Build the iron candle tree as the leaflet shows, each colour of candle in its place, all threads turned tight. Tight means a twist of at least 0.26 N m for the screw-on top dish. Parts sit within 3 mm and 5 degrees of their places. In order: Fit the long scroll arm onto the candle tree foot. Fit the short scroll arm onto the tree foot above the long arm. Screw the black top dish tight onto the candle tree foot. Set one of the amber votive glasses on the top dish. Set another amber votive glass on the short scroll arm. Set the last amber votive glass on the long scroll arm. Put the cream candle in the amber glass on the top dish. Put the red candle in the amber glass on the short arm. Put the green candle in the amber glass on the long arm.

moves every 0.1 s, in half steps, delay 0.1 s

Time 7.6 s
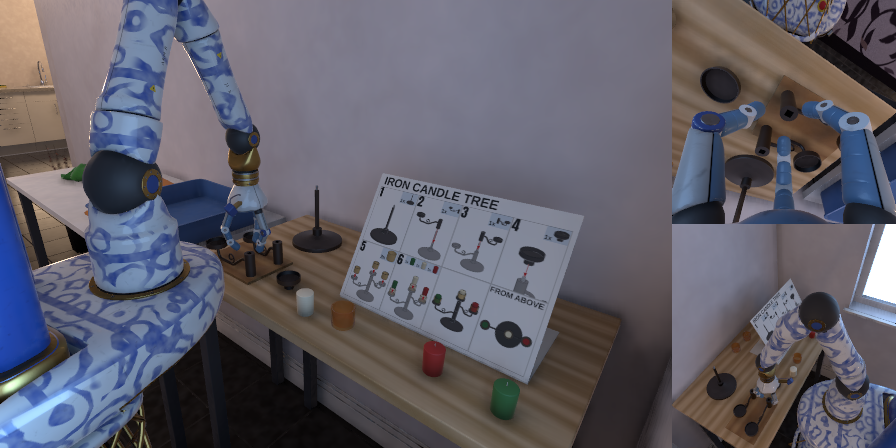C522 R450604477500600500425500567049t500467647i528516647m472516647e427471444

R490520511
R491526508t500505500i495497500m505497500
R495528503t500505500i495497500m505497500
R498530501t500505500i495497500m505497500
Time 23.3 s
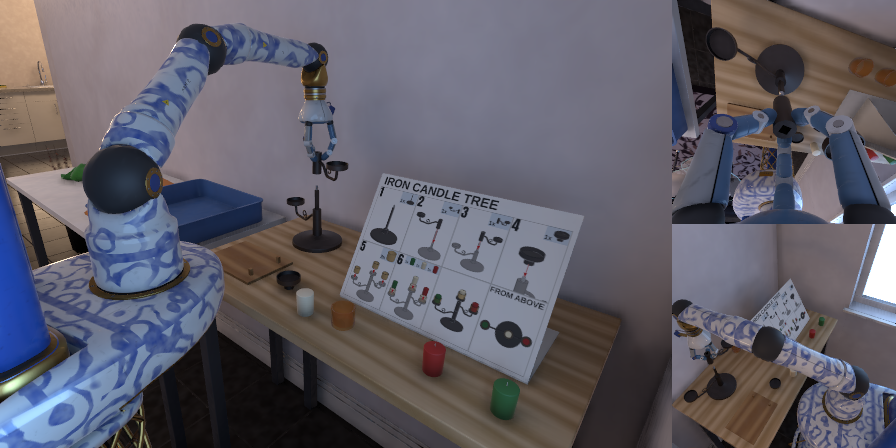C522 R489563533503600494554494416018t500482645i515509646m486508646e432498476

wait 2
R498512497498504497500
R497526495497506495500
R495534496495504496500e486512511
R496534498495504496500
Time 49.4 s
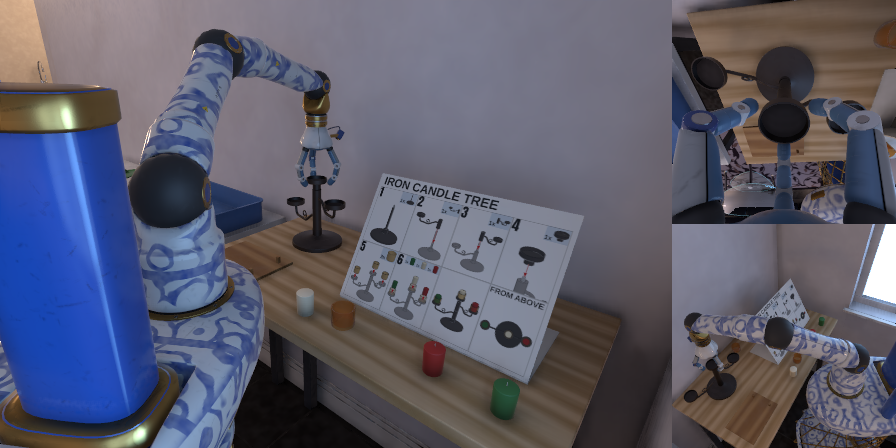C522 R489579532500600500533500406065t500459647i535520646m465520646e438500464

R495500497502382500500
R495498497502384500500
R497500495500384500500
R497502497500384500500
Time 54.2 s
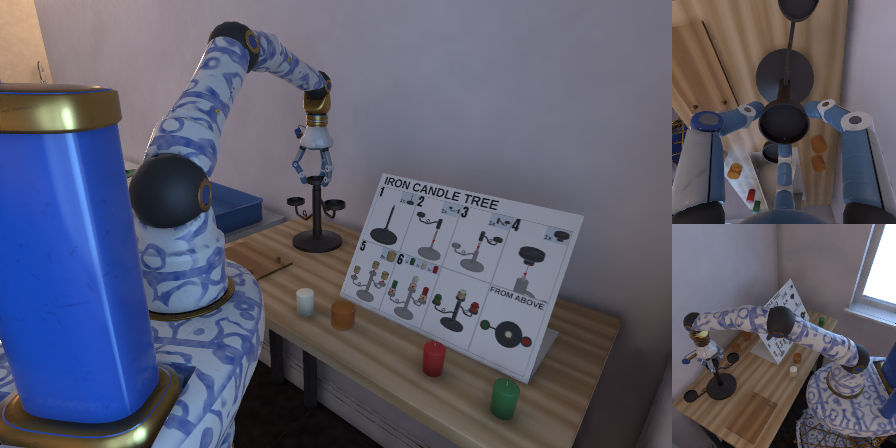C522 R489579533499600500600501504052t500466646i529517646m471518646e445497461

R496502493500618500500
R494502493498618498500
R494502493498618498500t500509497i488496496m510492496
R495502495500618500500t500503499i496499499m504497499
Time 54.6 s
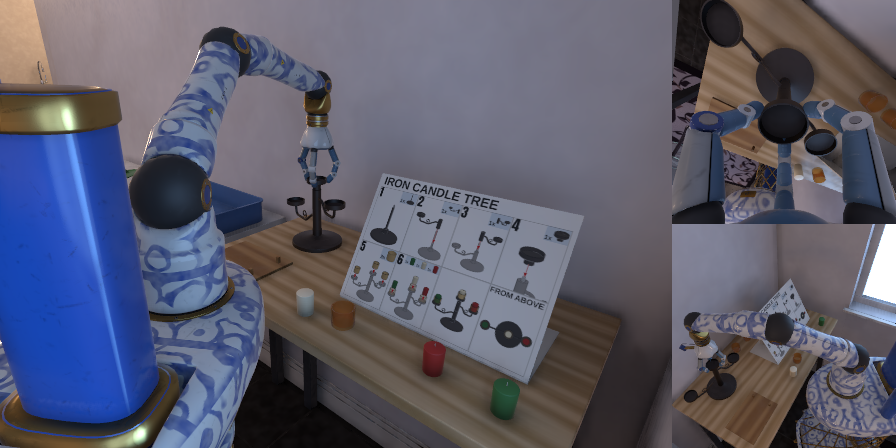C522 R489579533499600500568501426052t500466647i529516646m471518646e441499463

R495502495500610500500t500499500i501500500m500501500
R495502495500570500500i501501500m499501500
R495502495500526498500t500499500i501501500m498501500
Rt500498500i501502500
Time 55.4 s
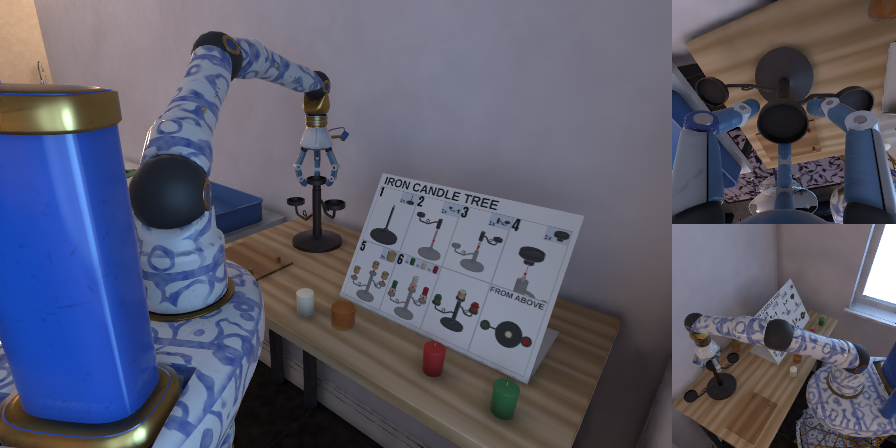C522 R489580532500600500500500400063t500459647i534519646m466520647e437501465

R495502497500452500500
R497500497500410500500
R499498496502388500500
R497500497502382500500
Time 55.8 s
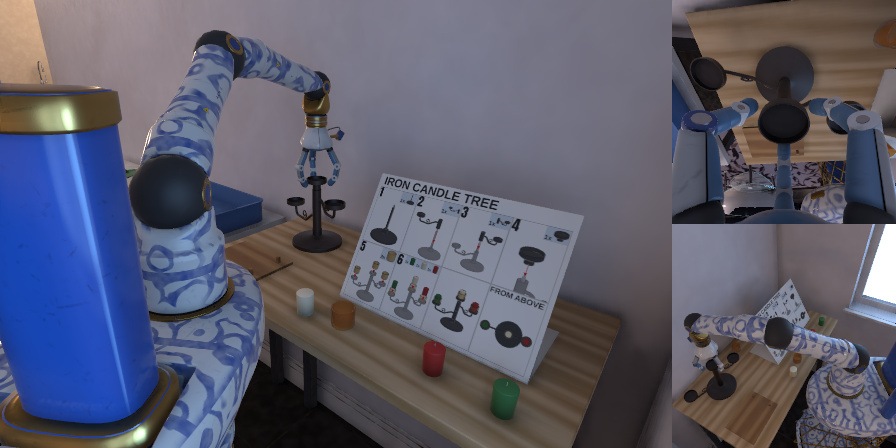C522 R489580532500600500533500405065t500459647i535520646m465520647e439500464

R495500497500382500500
R495500497500382500500
R497500497500384500500
R497500495502384500500
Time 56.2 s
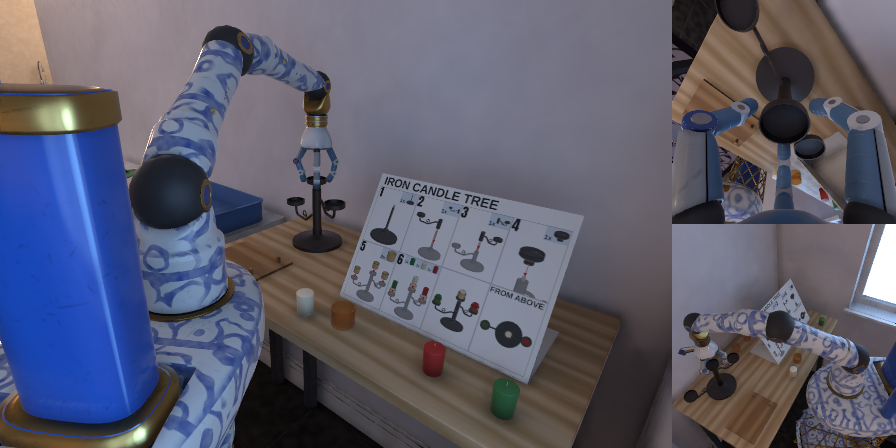C522 R489580533499600499593500463065t500459647i535520646m465520647e443498462

R497500497502384500500
R495502497500382500500
R495502497500382500500e539524512
R495500495500382500500
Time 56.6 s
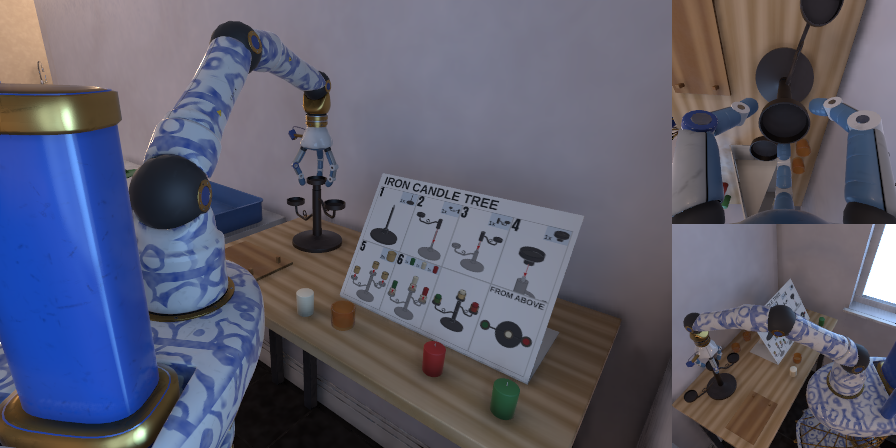C522 R489580533500600499588500547065t500459647i535520646m465520647e448497460

R495500495500384500500
R497500497500384500500
R497502497500382500500
R495502497500382500500
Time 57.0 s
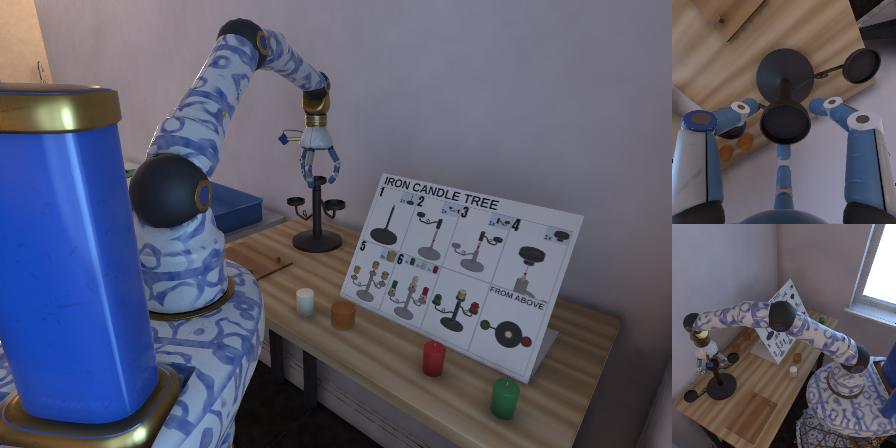C522 R489579532500600499522501597065t500459647i535520646m465520647e451495459

R495502495500384500500
R497500497502384500500
R497500497502384500500
R497500495500384500500
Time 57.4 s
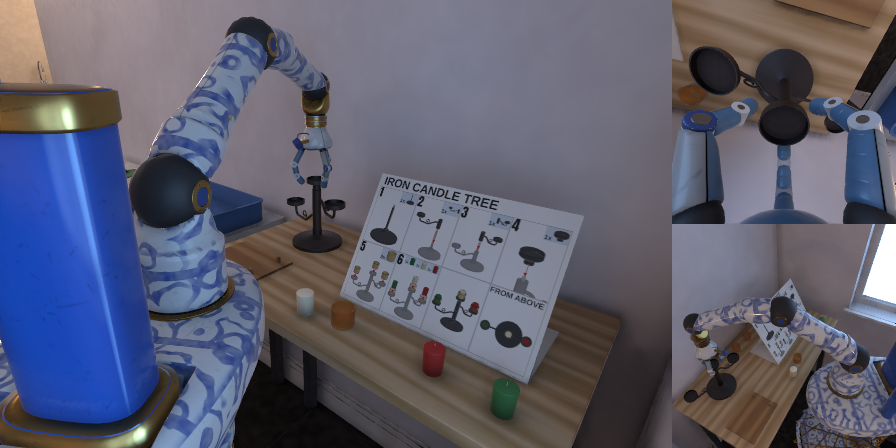C522 R489580533501600499441501580065t500459647i535520646m465520647e456495457

R495500495500382500500
R495502497500382500500
R497502497500384500500
R497502497500384500500t500503500i498499500m502499500
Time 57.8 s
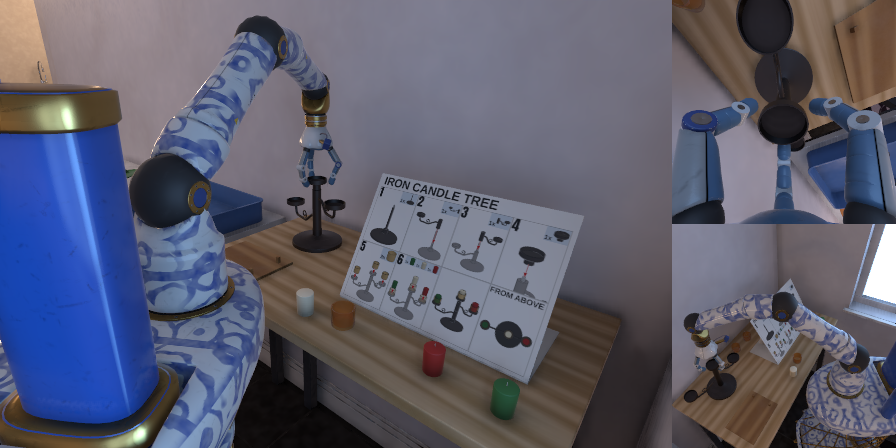C522 R489580532501600500400501507065t500459647i535520646m465520647e460495455

R495500497502382500500t500505500i496498500m504498500
R495500495502390500500t500505500
R497500495500430500500t500505500i496498500m504497500
R497502497500474500500t500505500i496498500m504497500
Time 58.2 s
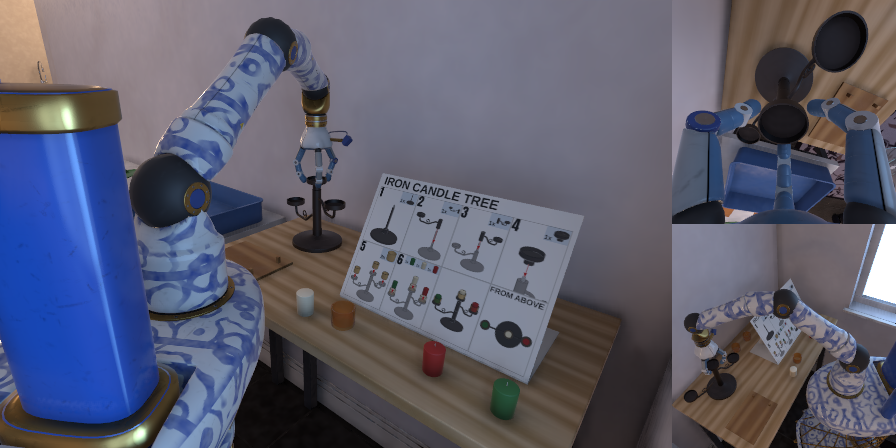C522 R489579533501600500428501431059t500463647i532519646m468519647e465495454

Rt500500499m501500500
Rt500499500i496498501
R495502497500508500500t500504499i497498500m504497499
R495502497500548500500t500510498i492495497m511494497
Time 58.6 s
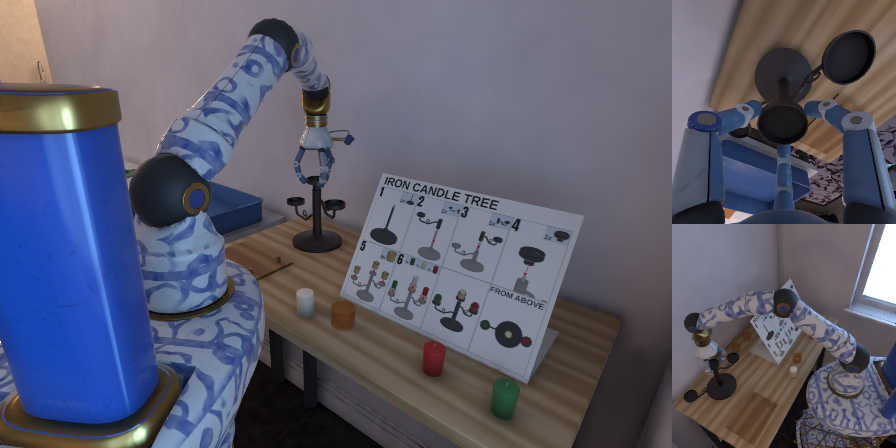C522 R489580532500600500436501423056t500463647i530517647m468518647e466496453

R495502497500592500500t500514496i486492494m516490494
R495500497500614500500t500514496i484492494m516490494
R495500497500618500500
R495502497500618498500
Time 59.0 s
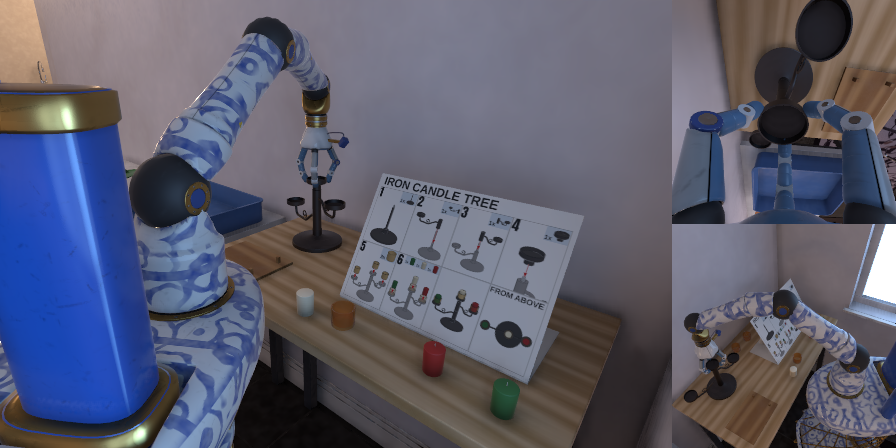C522 R489580533500600500405500468052t500466646i529516646m471518646e463495454

R497502497498616498500
R497502497498618500500m515489495
R497502497500618500500e493528524
R497500495500618500500
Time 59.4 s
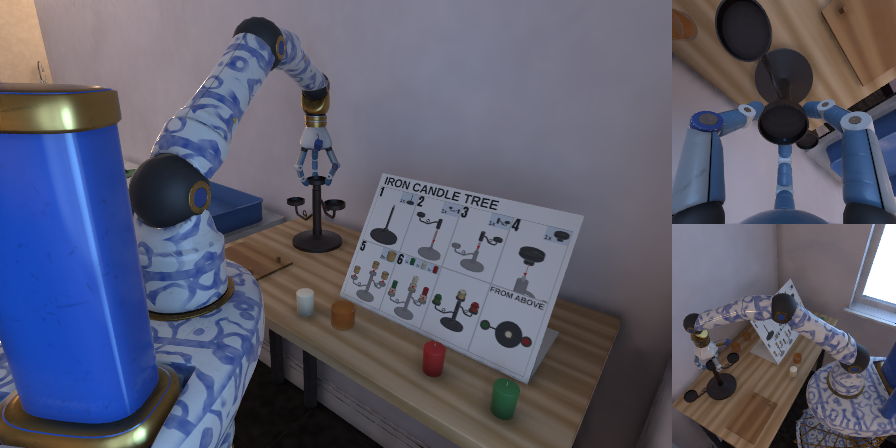C522 R489580533500600499414501551052t500466646i529516646m471519646e458495456

R497502495500618500500
R497502497500616498500
R497502495498616498500i486492495m515488494
R497502495498618500500
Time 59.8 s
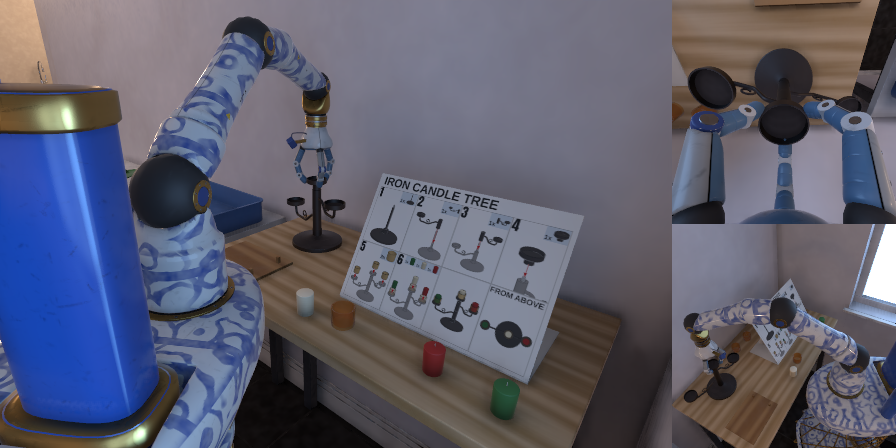C522 R489580533500600500482500598052t500466646i528517646m471519646e453495458

R499502494500618500500
R497502495500618500500
R497502495500618500500i484493495
R497502495498618500500
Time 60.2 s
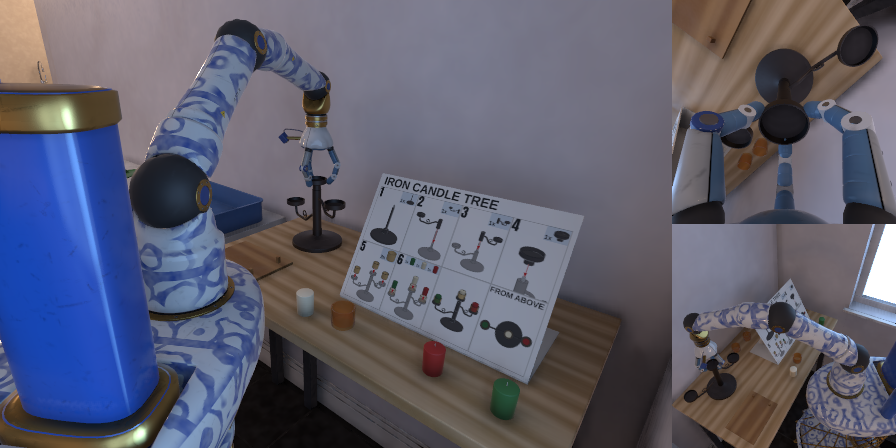C522 R489580533500600499563501578052t500467646i529517646m471519646e449496460

R497502495498618500500
R496502493498618498500
R496502493500618498500
R496502493500618500500
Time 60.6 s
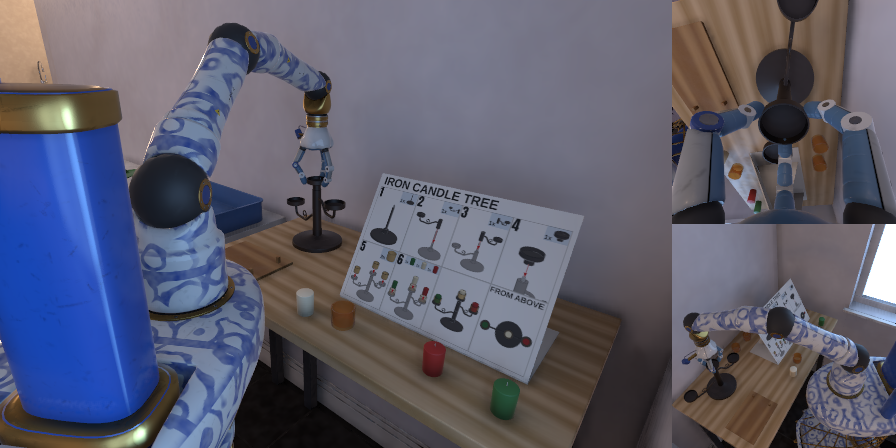C522 R489580533499600500600501502052t500466646i529517646m471519646e445497462

R496502493500618500500
R497502495498618500500
R495502495498616500500t500510497i488495496m510491496
R494502493500616500500t500503499i496498499m504497499e504538526
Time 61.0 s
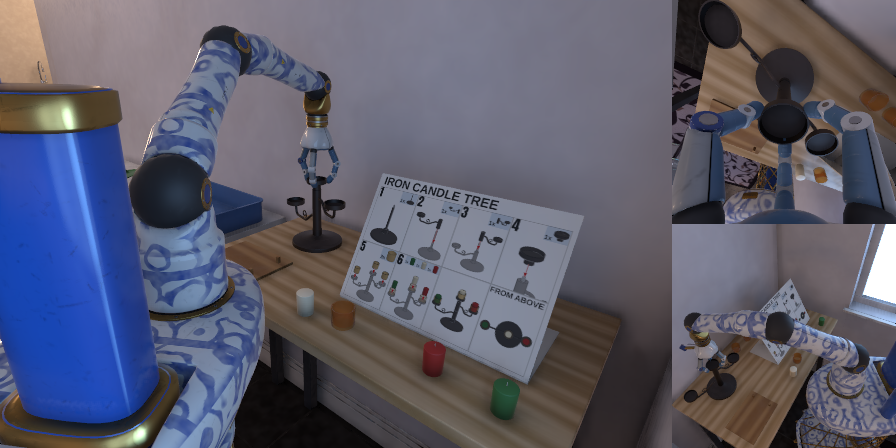C522 R489580533499600500566501425052t500466646i529517646m471518646e441499463

R495502495500610498500t500499500i501500500m500501500
R495502495500570498500t500499500i501501500m499501500
R495502495500526500500t500499500i501502500m498501500
Rt500498500i502502500m498501500
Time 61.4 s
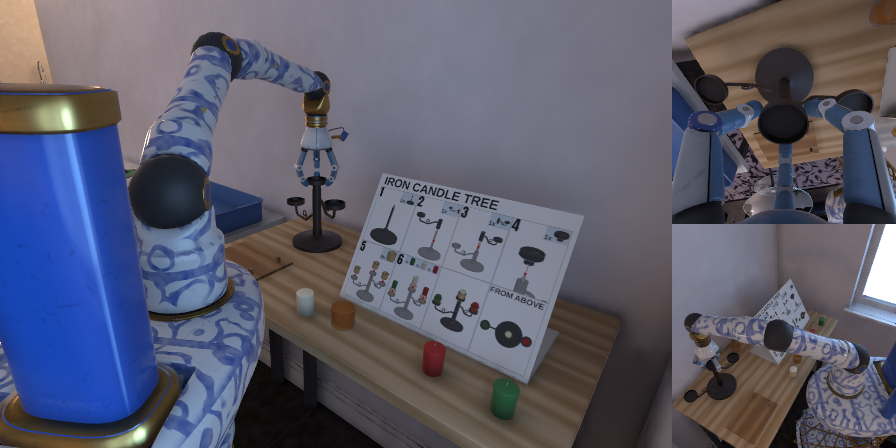C522 R489580533500600501501501400055t500464647i531517646m470520646e436501465

R497500497t500496500i504503500m496502500
Rt500495500i504503500m496501500
Rt500497500i503502500
R495502497500492500500m498500500
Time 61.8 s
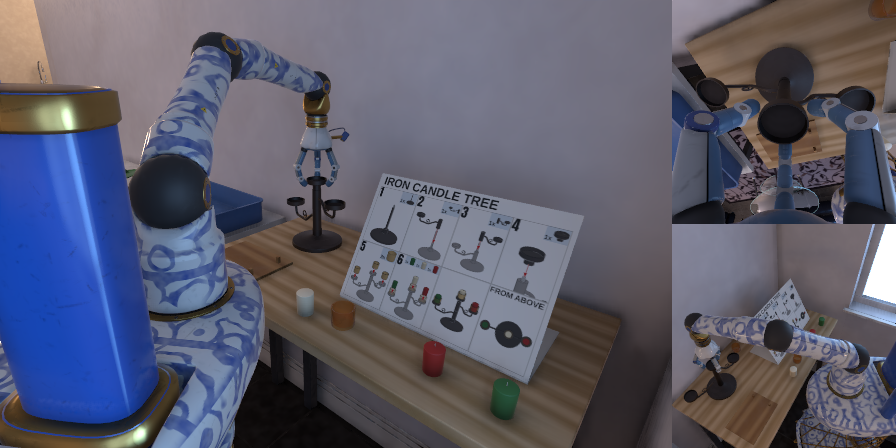C522 R489580532500600501499501400063t500460647i534520646m467521646e437501465

R495502497500454500500
R497500497500410500500
R497498495502388500500
R497500495502384500500
